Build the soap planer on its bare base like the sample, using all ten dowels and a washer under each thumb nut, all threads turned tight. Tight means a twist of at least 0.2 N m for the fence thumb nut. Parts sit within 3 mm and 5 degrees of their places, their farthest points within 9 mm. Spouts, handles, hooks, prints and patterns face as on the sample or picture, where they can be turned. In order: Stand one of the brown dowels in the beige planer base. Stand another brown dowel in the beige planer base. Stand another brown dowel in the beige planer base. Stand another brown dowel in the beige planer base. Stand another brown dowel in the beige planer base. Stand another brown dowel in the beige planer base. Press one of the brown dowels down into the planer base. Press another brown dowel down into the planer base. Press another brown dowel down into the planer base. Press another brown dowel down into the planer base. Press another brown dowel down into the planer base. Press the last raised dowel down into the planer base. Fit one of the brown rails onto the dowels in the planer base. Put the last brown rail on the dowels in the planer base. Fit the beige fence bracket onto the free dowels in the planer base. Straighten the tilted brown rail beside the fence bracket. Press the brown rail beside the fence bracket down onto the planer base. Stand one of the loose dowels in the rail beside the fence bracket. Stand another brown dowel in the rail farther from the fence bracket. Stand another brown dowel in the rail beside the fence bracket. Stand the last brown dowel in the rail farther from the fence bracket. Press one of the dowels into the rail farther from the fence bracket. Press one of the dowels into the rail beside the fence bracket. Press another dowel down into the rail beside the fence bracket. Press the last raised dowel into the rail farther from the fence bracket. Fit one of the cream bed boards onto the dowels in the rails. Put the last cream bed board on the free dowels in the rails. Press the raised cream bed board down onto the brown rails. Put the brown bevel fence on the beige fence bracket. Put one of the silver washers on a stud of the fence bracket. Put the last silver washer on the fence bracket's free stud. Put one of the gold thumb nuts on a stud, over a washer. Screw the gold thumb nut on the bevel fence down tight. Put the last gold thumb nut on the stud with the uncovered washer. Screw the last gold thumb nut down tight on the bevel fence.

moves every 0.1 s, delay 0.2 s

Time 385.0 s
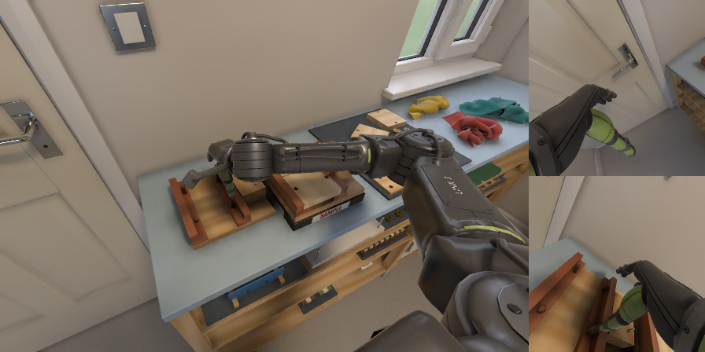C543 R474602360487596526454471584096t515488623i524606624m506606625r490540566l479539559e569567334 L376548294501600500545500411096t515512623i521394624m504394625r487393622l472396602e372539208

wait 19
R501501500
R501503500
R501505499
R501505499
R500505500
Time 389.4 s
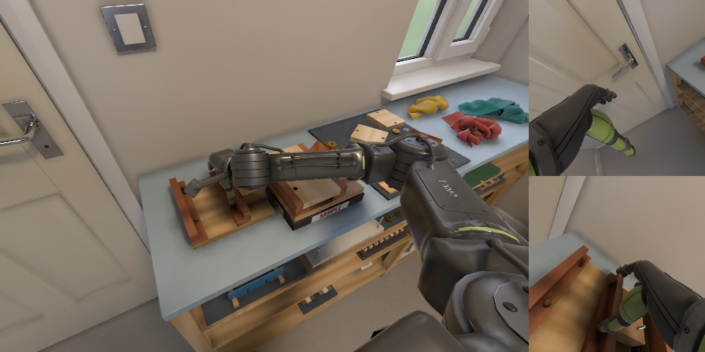C543 R473610361488596523453474584096t515488622i524606624m506606625r490540566l479539559e568570334 L376548294501600501545500411096t515512623i521394624m504394625r487393622l472396602e372539209

R501521502
R501521502t507503501
Rt508503501
hold
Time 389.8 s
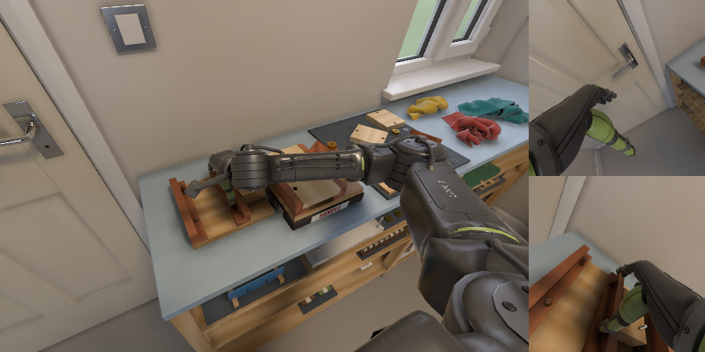C543 R473611361488597523453474584096t514489622i524606624m506606625r490540566l479539559e568570335 L376548294501600501545500411096t515512623i521394624m504394625r487393622l472396602e372539210

hold
R502516502t509503501
R502511502
R501507502
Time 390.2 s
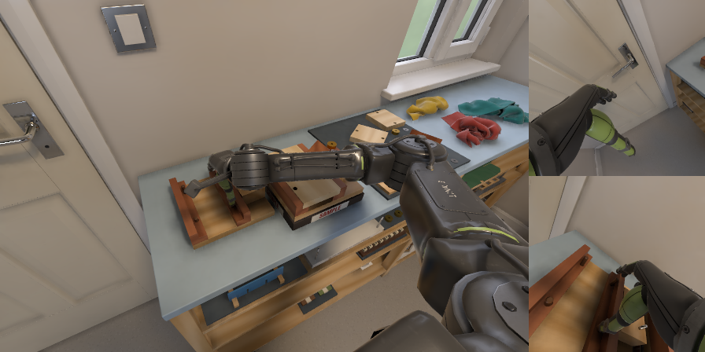C543 R473611361488597522452475584096t514489622i524606624m506606625r490540566l479539559e568570334 L376548294501600501545500411096t515512623i521394624m504394625r487393622l472396602e372539210

R500502502
R500498501
R500494501
R500487500t504503501
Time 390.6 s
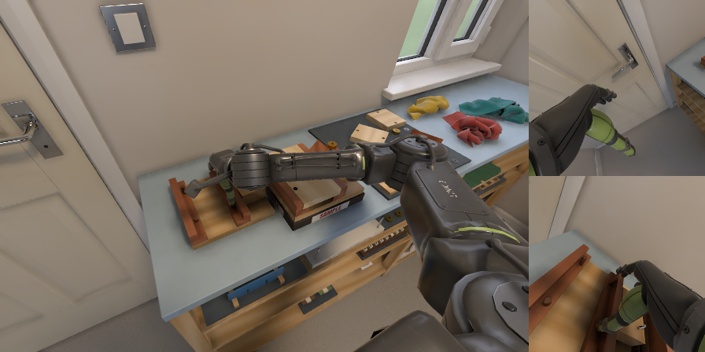C543 R474610360488596523453474584096t518488622i524606624m506606625r490540566l479539559e569570333 L376548294501600500545500411096t515512623i521394624m504394625r487393622l472396602e372539209

R500483500t501503501
R501488499t495498500
Rt493497500
Rt494497500
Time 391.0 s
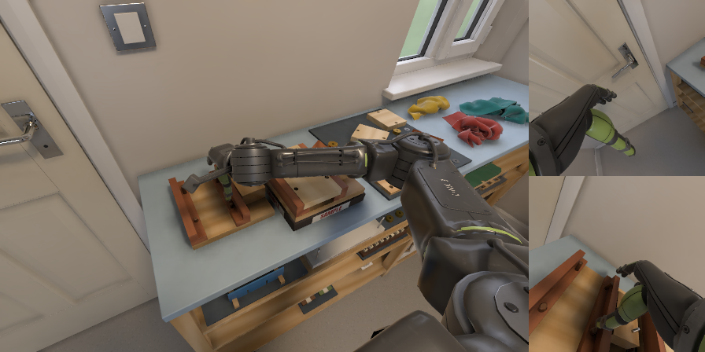C543 R473605360487596525453471584096t521491623i524606624m506606625r490540566l479539559e569569333 L376548294501600500545500411096t515512623i521394624m504394625r487393622l472396602e372539208

hold
hold
R501499499
R501495500
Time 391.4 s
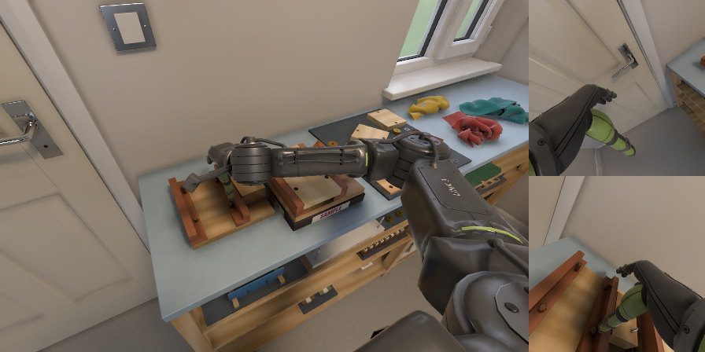C543 R473605360487596526454471584096t515488623i524606624m506606625r490540566l479539559e569569333 L376548294501600500545500411096t515512623i521394624m504394625r487393622l472396602e372539208

R500489501
R497486508
R491488517e491492504
R486490526e485492505
R483493532e481494505
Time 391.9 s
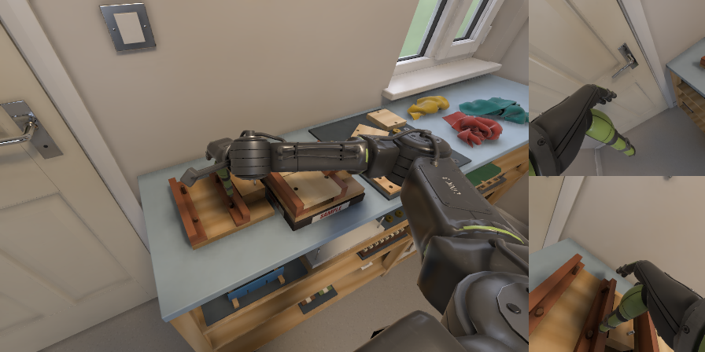C543 R472601363487596526454471584096t515488623i524606624m506606625r490540566l479539559e567566335 L376548294501600500545500411096t515512623i521394624m504394625r487393622l472396602e372539208

R482495533e480495505
R484497531
R488501525
R492505517
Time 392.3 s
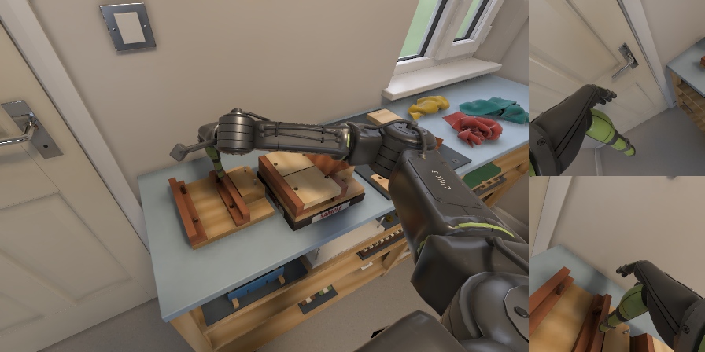C543 R464598378487596525453472584096t515488623i524606624m506606625r490540566l479539559e559563336 L376547294501600500546500411096t515512623i521394624m504394625r487393622l472396602e372539208

R496509508
R500508502
R501504500500501500500
hold
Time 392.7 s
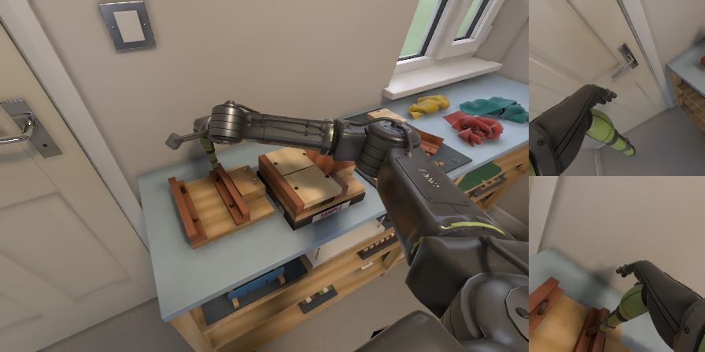C543 R461601383487596525453471584096t515488623i524606624m506606625r490540566l479539559e556565336 L376547294501600501545500411096t515512623i521394624m504394625r487393622l472396602e372539208

hold
hold
hold
hold
hold
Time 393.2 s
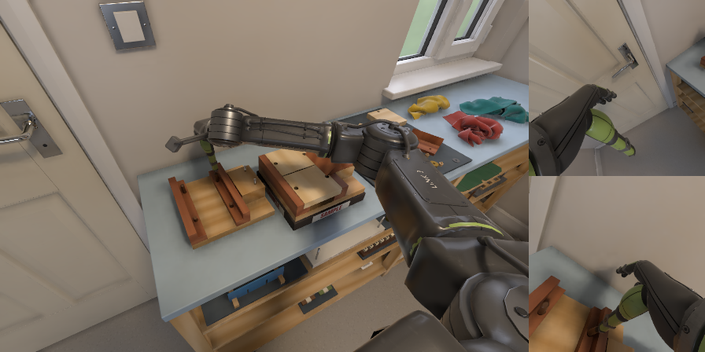C543 R461602383487596525454472584096t515488623i524606624m506606625r490540566l479539559e555565337 L376547294501600500545500411096t515512623i521394624m504394625r487393622l472396602e372539208

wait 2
R502502500
R502504500
R502505500
R501504500
R501505499
R500506499
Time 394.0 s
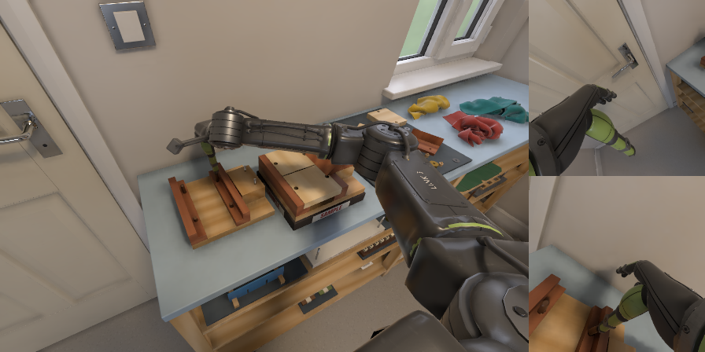C543 R461604383487596525454472584096t515488623i524606624m506606625r490540566l479539559e555566336 L376547294501600500545500411096t515512623i521394624m504394625r487393622l472396602e372539208

R500506500
R501508500
R501510500
R501511500t502500500
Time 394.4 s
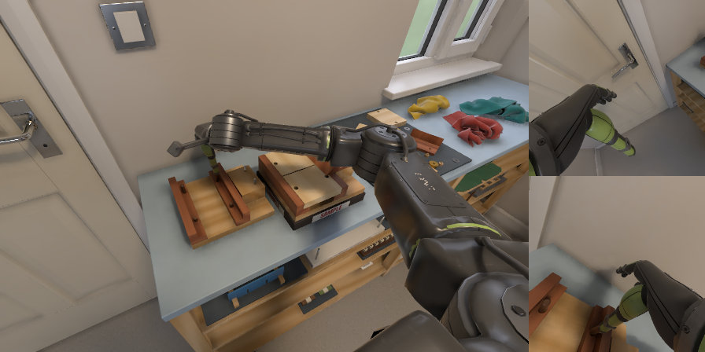C543 R461605383487596525454472584096t514487623i524606624m506606625r490540566l479539559e555567337 L376547294501600501545500411096t515512623i521394624m504394625r487393622l472396602e372539209

R501513500t504500500
R501514500501500501500t505501501
R501512499t506501501
R501513498t507501501
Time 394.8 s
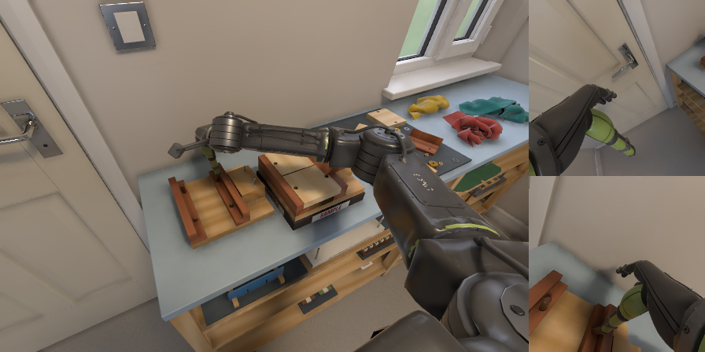C543 R461607384487596525454472584096t511487622i524606624m506606625r490540566l479539559e554568336 L376547294501600500545500411096t515512623i521394624m504394625r487393622l472396602e372539209

R501515498t508501501
R501517499t509501501
R501518499t511501501
Rt512501501
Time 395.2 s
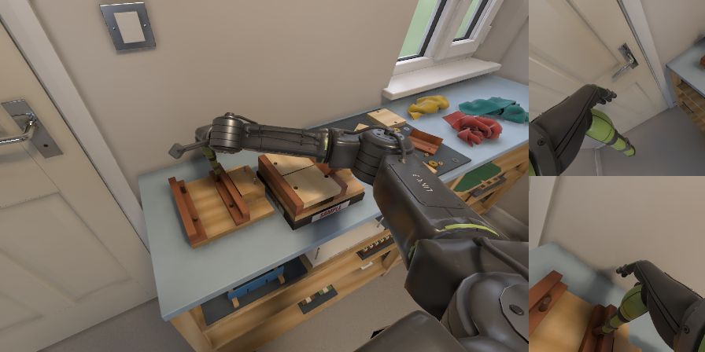C543 R460607384487596524454473584096t510488622i524606624m506606625r490540566l479539559e554568337 L376547294501600501545500411096t515512623i521394624m504394625r487393622l472396602e372539209

Rt513501501
Rt514501501
Rt515501501
R501519499t515501501
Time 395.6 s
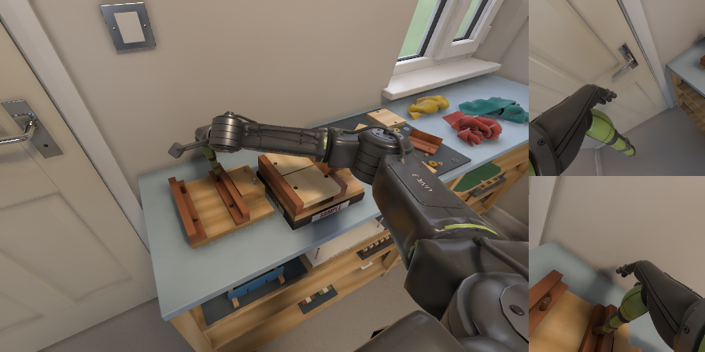C543 R460607384488596523453474584096t511488623i524606624m506606625r490540566l479539559e554568337 L376547294501600501545500411096t515512623i521394624m504394625r487393622l472396602e372539209

R501520498t516501501
R501521498t517501501
R500522498
R500524498t518501500
R500525498
Rt520501500
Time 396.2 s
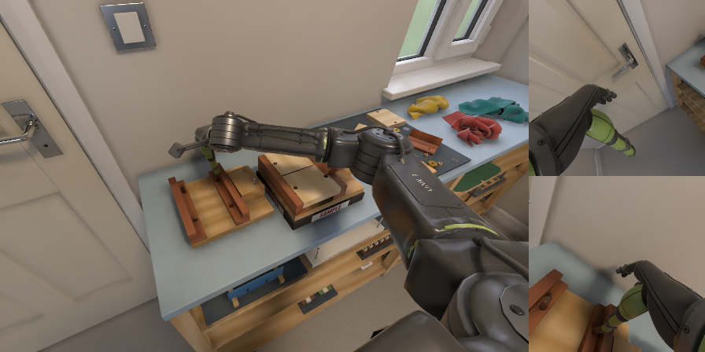C543 R460607384488596523453474584096t511488623i524606624m506606625r490540566l479539559e553568337 L376547294501600501545500411096t515512623i521394624m504394625r487393622l472396602e372539210

Rt521501500
Rt522501500
hold
R500524497t521501500
R500519497t520501500
R500513497t519501500
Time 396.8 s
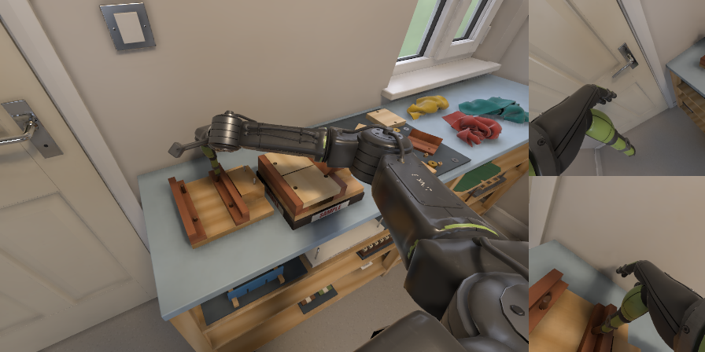C543 R460607384489597523452475584096t512489623i524606624m506606625r490540566l479539559e553568337 L376547294501600501545500411096t515512623i521394624m504394625r487393622l472396602e372539210

R499506498e502503499
R499500498t515500500
R499494498
R500489499t499501500
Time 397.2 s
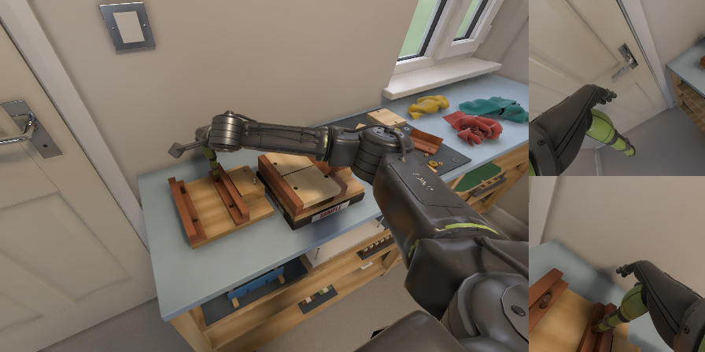C543 R460607383488597523453474584096t526488623i524606624m506606625r490540566l479539559e554567336 L376548294501600500545500411096t515512623i521394624m504394625r487393622l472396602e372539209

R501489499t490499500
R502494499t489499500
Rt492499500
hold
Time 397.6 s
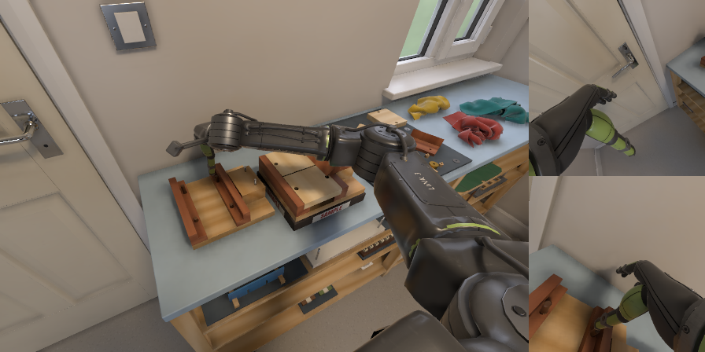C543 R460604383487596525454471584096t519488623i524606624m506606625r490540566l479539559e555567336 L376548294501600500545500411096t515512623i521394624m504394625r487393622l472396602e372539208

Rt498500500
hold
R501500499
R501502499
R502504499
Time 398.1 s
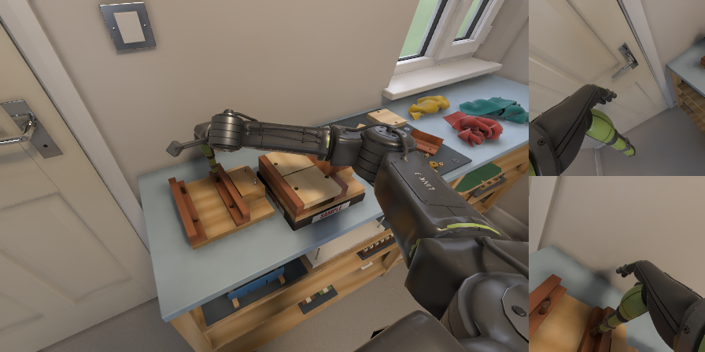C543 R460604383487596526454471584096t515488623i524606624m506606625r490540566l479539559e555567336 L376548294501600500545500411096t515512623i521394624m504394625r487393622l472396602e372539208

R502505499
R502505500
R502505500
R502506501
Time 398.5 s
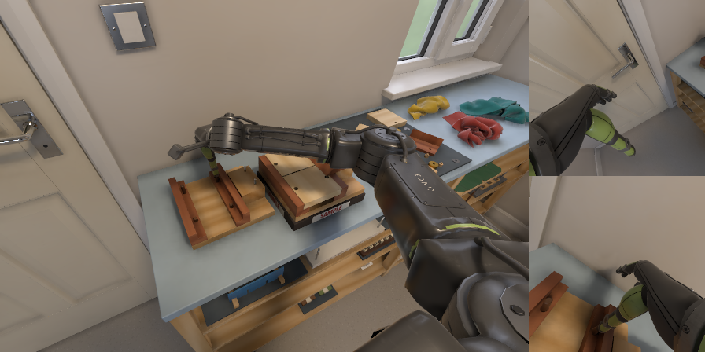C543 R461607383487596525454471584096t515488623i524606624m506606625r490540566l479539559e555568336 L376548294501600500545500411096t515512623i521394624m504394625r487393622l472396602e372539208

R501508501
R501510501
R502512501
R502514501t501500500
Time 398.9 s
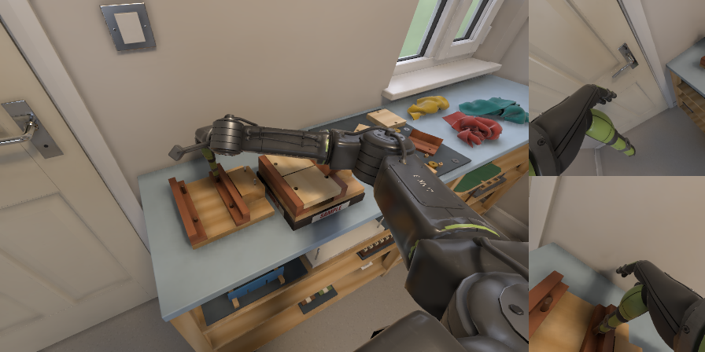C543 R460607384487596525454472584096t514487623i524606624m506606625r490540566l479539559e555568337 L376548294501600501546500411096t515512623i521394624m504394625r487393622l472396602e372539209

R502516500
R502516499t503500500
Rt505499500
Rt506498500
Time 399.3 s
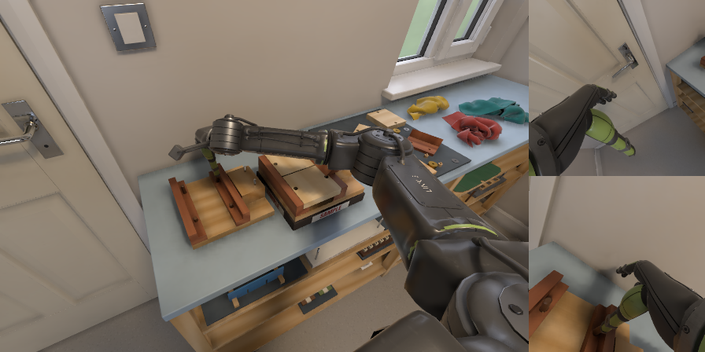C543 R460608384487596524454472584096t511489623i524606624m506606625r490540566l479539559e554569337 L376548294501600501546500411096t515512623i521394624m504394625r487393622l472396602e372539209

Rt507497500
hold
R502516499t508497499
hold
R502518498t509496499
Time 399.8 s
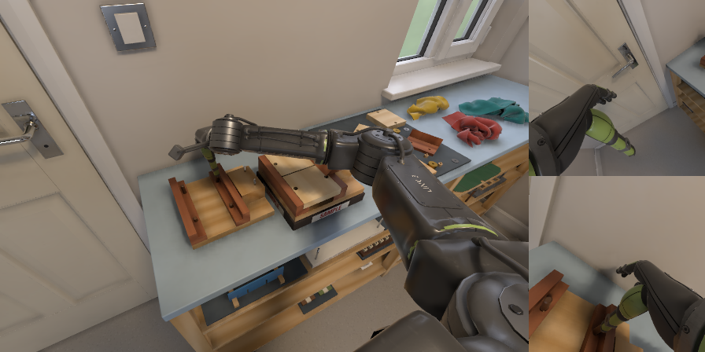C543 R460608384487596524454473584096t512489623i524606624m506606625r490540566l479539559e554569337 L376548294501600501545500411096t515512623i521394624m504394625r487393622l472396602e372539209

R502518497
R502519497t509496499
Rt510495499
Rt510494498
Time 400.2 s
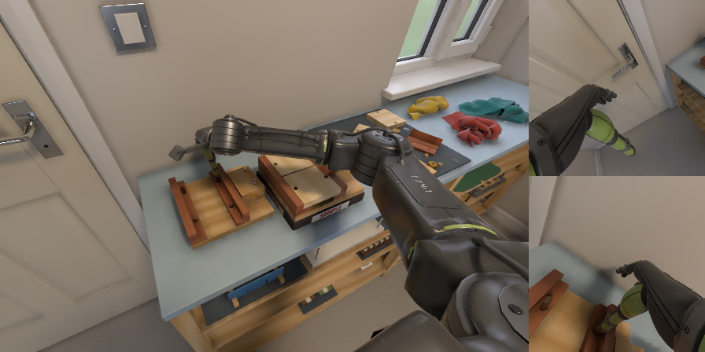C543 R460608384487596524453473584096t513490623i524606624m506606625r490540566l479539559e554569337 L376548294501600501545500411096t515512623i521394624m504394625r487393622l472396602e372539209

Rt511494498
hold
R501519498t512494498
R501520497t512495498
